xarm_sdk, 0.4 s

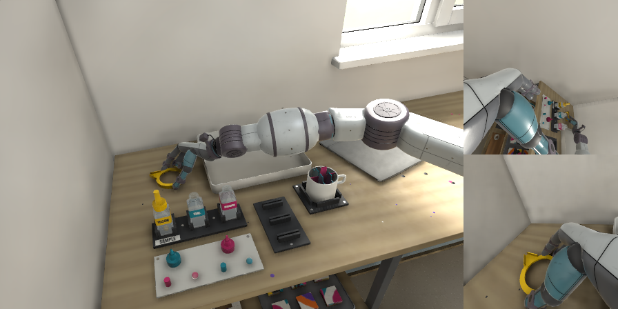R 1165 -443 17, 59 47 -65, 62 -78 0, 58, tips 22 3 154, 22 110 155, 9 54 83. L 618 212 356, 35 -92 -18, -82 -39 43, 119, tips 21 13 152, 30 -130 154, 6 -130 154. Base. Camera 821 304 670, 14 -79 -59, -99 -13 -6
right.set_servo_cartesian([1164.5, -443.1, 17.3, -179.9, -49.2, 38.3])
right.set_gripper_position(417)
right.move_thumb(22.4, 3.3, 153.7)
right.move_index(22.1, 109.7, 155.1)
right.move_middle(8.8, 54.3, 82.8)
left.set_servo_cartesian([617.6, 211.9, 355.8, 112.5, -62.4, 0.4])
left.set_gripper_position(850)
left.move_thumb(21.4, 13.5, 151.9)
left.move_index(29.9, -129.6, 153.6)
left.move_middle(5.8, -130.1, 154.5)
base.move(0.0, 0.0, 0.0)

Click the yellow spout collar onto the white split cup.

right.set_servo_cartesian([1139.2, -441.0, 52.1, -179.9, -49.2, 39.9])
right.set_gripper_position(310)
right.move_thumb(24.0, 45.4, 149.7)
right.move_index(25.3, 68.0, 149.8)
right.move_middle(8.8, 55.3, 79.3)
left.set_servo_cartesian([617.8, 211.8, 355.7, 112.5, -62.4, 0.4])
base.move(0.1, -0.1, 0.0)
